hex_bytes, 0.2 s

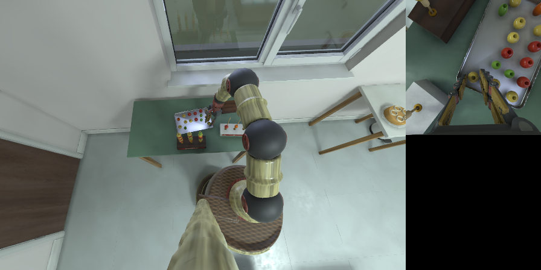R 56 1053 514, -21 96 -16, -63 -1 78, 34. Base. Camera 1083, 0 93 36, 100 0 0

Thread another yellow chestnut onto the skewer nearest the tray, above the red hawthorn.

7FB7FF804800800800D0C800800800
